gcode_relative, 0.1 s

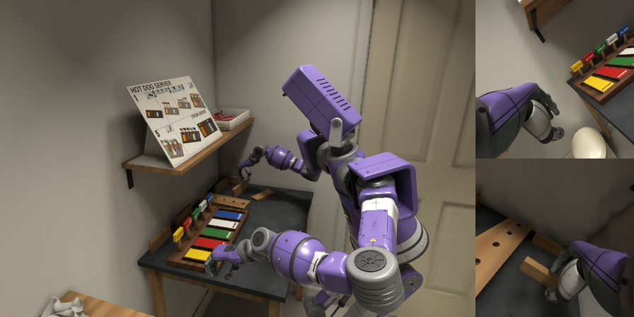R 334 -660 86, -1 0 -100, 78 -62 -1, 32, tips 15 23 124, 21 70 126, 4 70 125, -13 70 121. L 505 147 143, 22 -13 -97, -84 48 -26, 25, tips 15 -27 124, 21 -67 125, 4 -67 126, -13 -67 122. Base. Camera 523 907 792, -9 -94 -34, -99 11 -2

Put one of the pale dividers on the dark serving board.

T1 G91 G1 X5.6 Y-3.3 Z-3.0 A-0.1 B-0.1 C0.4 S32.0
T2 G91 G1 X0.0 Y0.0 Z0.0 A0.0 B0.0 C0.0 S25.2
